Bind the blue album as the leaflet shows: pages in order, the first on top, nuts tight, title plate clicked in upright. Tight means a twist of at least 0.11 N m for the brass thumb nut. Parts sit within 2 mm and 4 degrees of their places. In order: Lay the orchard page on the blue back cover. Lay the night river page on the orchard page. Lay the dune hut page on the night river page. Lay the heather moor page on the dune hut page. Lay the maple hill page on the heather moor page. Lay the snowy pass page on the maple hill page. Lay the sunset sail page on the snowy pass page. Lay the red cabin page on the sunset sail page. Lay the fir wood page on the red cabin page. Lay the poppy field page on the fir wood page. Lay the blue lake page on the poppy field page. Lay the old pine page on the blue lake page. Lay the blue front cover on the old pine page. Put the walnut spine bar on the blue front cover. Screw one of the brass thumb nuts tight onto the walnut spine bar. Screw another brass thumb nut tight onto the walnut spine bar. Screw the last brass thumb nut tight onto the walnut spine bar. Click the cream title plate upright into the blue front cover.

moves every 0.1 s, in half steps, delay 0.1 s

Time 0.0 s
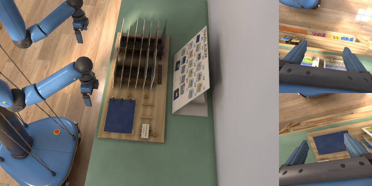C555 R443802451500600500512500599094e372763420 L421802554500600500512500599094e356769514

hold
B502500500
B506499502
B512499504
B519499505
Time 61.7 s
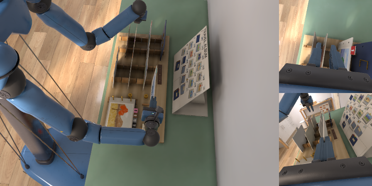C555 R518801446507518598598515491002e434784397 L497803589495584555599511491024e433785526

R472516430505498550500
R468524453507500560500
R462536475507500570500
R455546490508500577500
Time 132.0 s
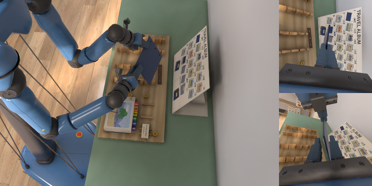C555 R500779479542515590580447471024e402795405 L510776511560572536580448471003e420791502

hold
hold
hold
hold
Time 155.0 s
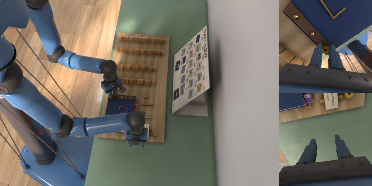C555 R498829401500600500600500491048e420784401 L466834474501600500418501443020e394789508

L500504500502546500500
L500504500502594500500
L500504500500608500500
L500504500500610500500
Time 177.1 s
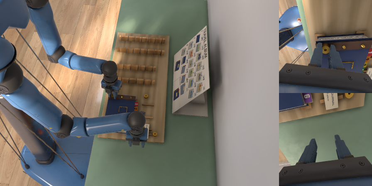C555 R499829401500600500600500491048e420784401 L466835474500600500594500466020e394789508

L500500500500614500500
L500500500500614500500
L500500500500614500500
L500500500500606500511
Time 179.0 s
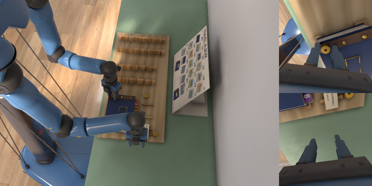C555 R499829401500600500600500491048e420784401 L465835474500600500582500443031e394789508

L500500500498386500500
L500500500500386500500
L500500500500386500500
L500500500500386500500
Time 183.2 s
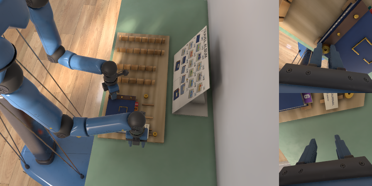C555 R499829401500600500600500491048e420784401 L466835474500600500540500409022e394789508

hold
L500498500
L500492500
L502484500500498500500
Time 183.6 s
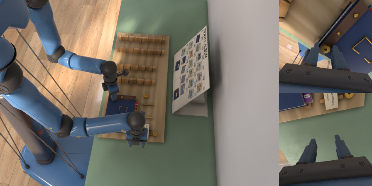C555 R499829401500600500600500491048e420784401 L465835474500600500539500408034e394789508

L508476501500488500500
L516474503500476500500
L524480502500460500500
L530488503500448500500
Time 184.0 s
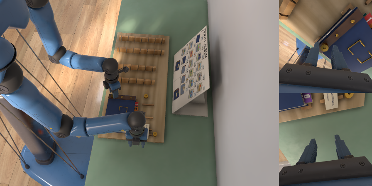C555 R499829401500600500600500491048e420784401 L468830475500600500551500414034e396789507

L537496507500436500500
L545498508500424500503
L549500509500416500500
L551500509500410500500
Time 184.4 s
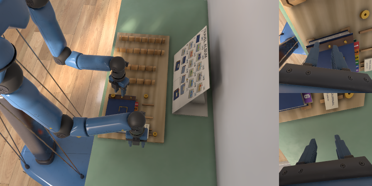C555 R499829401500600500600500491048e420784401 L477829476500600500588500452034e403788505

L553498508500406500500
L555498508500402498500
L557500510500400498500
L557498510500402500500
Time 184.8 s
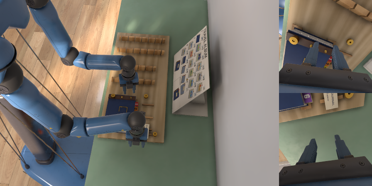C555 R499829401500600500600500491048e420784401 L489829478500600500597500524037e413786502

L555498508500406500500
L551500509500410498500
L547508509500418498500
L544516506498426500500
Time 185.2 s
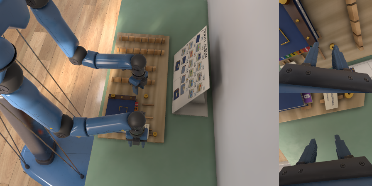C555 R499829401500600500600500491048e420784401 L501830480500600501558500582037e424783501

L535526507498436500500
L528536505500448498500
L520538504500464498500
L512534502500478500500
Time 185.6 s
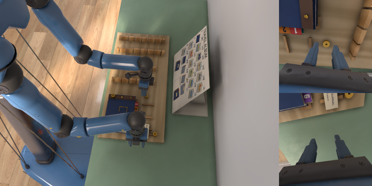C555 R499829401500600500600500491048e420784401 L509837482500600500516500599037e430780500

L506524501500490500500
L502514500
hold
hold
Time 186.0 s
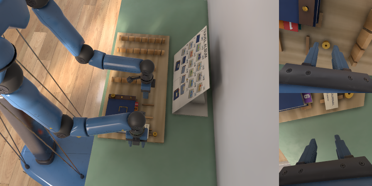C555 R499829401500600500600500491048e420784401 L510842482500600500509500600037e432780500

hold
hold
L500506500
L500514502
L500522502
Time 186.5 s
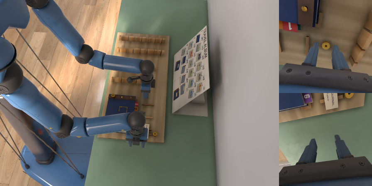C555 R499829401500600500600500491048e420784401 L510843482500600500509500600037e432780500

L500524502
L500518500
L500512500500500500463
hold
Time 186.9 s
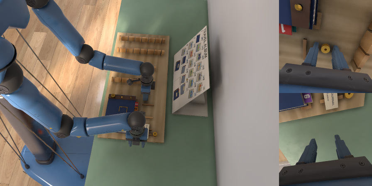C555 R499829401500600500600500491048e420784401 L510847482500600500509500600037e432779500

hold
hold
hold
hold
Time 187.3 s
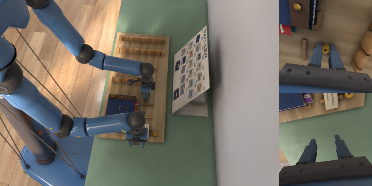C555 R499829401500600500600500491048e420784401 L510847482500600500509500600022e433779500

L500498500
L498488500
L498474500500498500500
L492458499500488500500
L486446497500476500500
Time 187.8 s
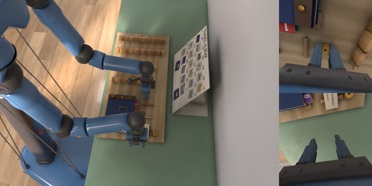C555 R499829401500600500600500491048e420784401 L510845482500600500509500600022e432780500

L478442496500460500500
L472444495500444500500
L465460492500432500500
L459476490500422502500
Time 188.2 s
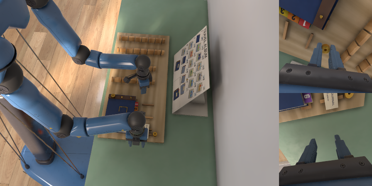C555 R499829401500600500600500491048e420784401 L505831481501600500472500596022e428782500

L455490492500412502500
L453496491500406500500
L451498489500404500500
L449500489498404500500
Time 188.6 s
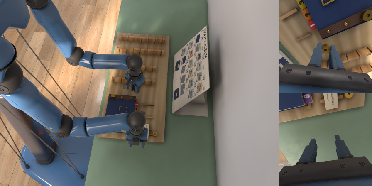C555 R499829401500600500600500491048e420784401 L494829479500600501417500556022e420785501

L451500491498404500500
L453500491500408500500
L457500490500416500500
L461500491500422500500
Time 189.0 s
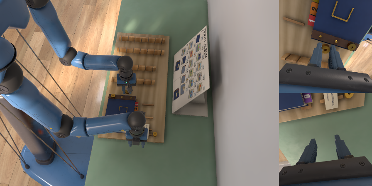C555 R499829401500600500600500491048e420784401 L484829477501600500401501488022e411787503

L467498494500434502500
L472498495500448502500
L482500497500466500500
L490500498500480500500
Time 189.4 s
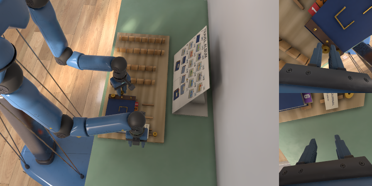C555 R499829401500600500600500491048e420784401 L477829475500600501417500445022e405788504

hold
hold
L500500500
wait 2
L503500496
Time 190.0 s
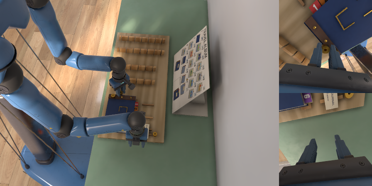C555 R499829401500600500600500491048e420784401 L476829475500600500420500440022e404788504

L505500493
L508502491
L508506491
L503510494
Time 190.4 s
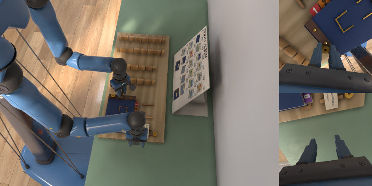C555 R499829401500600500600500491048e420784401 L477829474500600501420500440022e405788504

L500514498
L500518500
L500518502
L500514502
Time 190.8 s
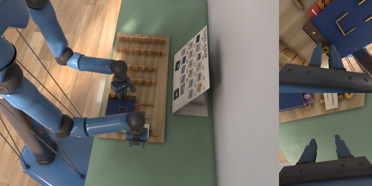C555 R499829401500600500600500491048e420784401 L478833473500600501420500440022e405788504

L500510500
hold
hold
hold
L500504500500546500500
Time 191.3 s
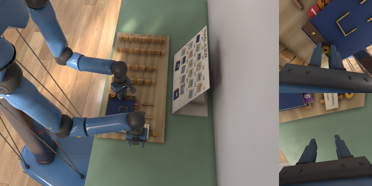C555 R498829401500600500600500491048e420784401 L478834473500600500420500440022e405788504

L498504500500592500500
L498504500500608500500
L498504500500610500500
L498504500500610500500
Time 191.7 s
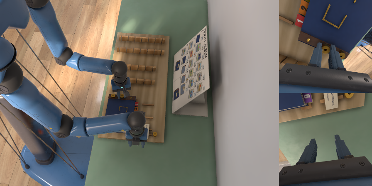C555 R498829401500600500600500491048e420784401 L478834473500600500402500481021e405788504

L498504500500610500500
L498504500500610500500
L498504500500610500500
L498504500500610500500
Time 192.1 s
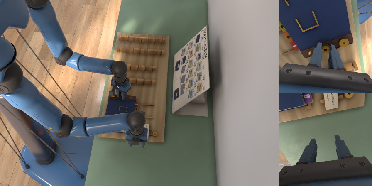C555 R499829401500600500600500491048e420784401 L478834473500600500427500568021e405788504

L498504500502610500500
L498504500502612500500
L498502500500612500500
L498502500500610500500
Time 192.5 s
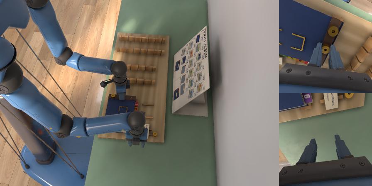C555 R499829401500600500600500491048e420784401 L478834473501600500503500600021e405788504

L498502500502610500500
L498502500502610500500
L498502502502610500500
L500502502502610500500
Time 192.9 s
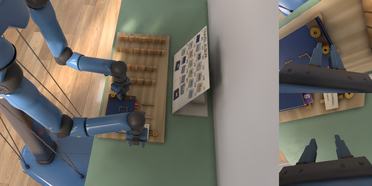C555 R499829401500600500600500491048e420784401 L478834473500600500569500572021e405788504

L500502500502610500500
L500502500502610500500
L500502500500610500500
L500502500500610500500
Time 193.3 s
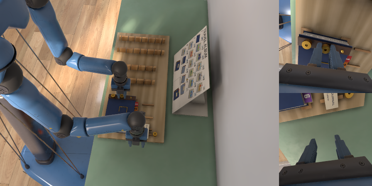C555 R498829401500600500600500491048e420784401 L478834473500600500599500486021e405788504

L500502500500610500500
L500500500500610500500
L500500500500608500500
L500500500500608500500
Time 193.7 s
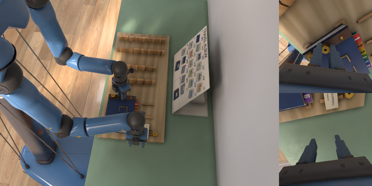C555 R499829401500600500600500491048e420784401 L478834473500600500555500416021e405788504

L500500500500602500510
L500500500500564500500
L500500500500522500500
hold
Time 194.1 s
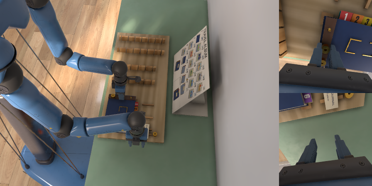C555 R499829401500600500600500491048e420784401 L478834473500600500489500401021e405788504

hold
hold
hold
L498500500500452500500
L500500502500402500500
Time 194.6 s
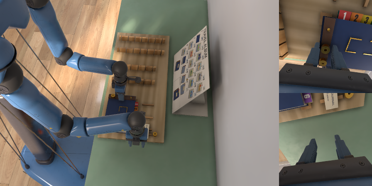C555 R499829401500600500600500491048e420784401 L478835473500600500493500400031e405788504

L500500502500388500500
L500500500500388500500
L498500500500386500500
L498500500500386500500
